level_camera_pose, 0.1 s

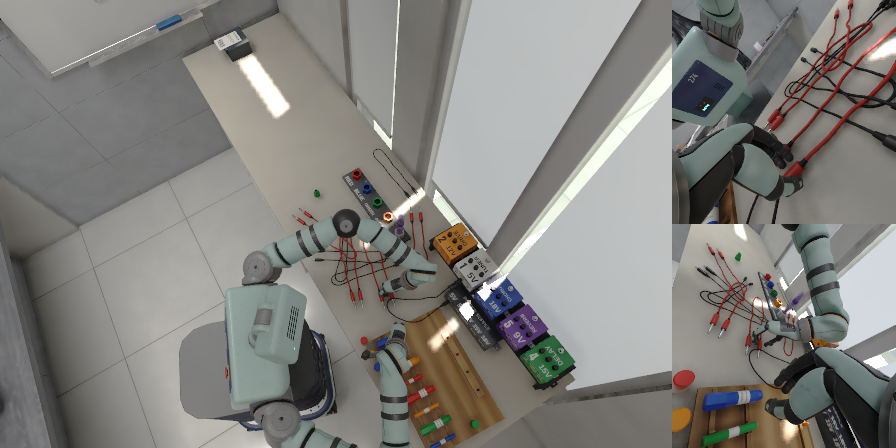R 70 1368 250, 0 100 0, 34 0 94, 17, tips 13 24 104, 18 54 105, 3 54 105. L 69 1489 433, 0 100 -1, 98 1 21, 20, tips 13 -23 104, 18 -55 105, 3 -56 105. Base. Camera 1509, -8 90 42, 100 8 0
R517842313500600500534500594017t500500500i500500500m500500500 L517872358500600499598501521020t500500500i500500500m500500500 B500500500

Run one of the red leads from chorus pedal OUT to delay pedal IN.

R517842312500600500534500594017 L517875358500600499598500521011t500496500i500504500m500505500
